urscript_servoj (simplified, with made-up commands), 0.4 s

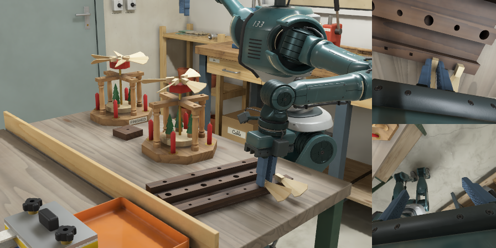R joints 160 66 -119 110 -52 115 -134, 304 -325 360, 0 0 -100, 0 -100 0, 110. L joints 108 114 -111 106 -97 83 -76, 260 573 39, 8 0 -100, -93 -35 -8, 12. Torso joints 364. Base. Camera 607 1489 500, -16 -93 -32, -99 17 1
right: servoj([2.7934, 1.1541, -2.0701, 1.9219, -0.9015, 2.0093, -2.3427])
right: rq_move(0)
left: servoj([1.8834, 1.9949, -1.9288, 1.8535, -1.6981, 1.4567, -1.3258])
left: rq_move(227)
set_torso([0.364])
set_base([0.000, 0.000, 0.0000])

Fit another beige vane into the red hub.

right: servoj([2.7933, 1.1529, -2.0699, 1.9193, -0.9012, 2.0102, -2.3439])
left: servoj([1.9153, 1.9808, -1.8281, 1.8875, -1.6723, 1.5869, -1.2542])
left: rq_move(255)
set_base([0.000, 0.000, -0.0001])
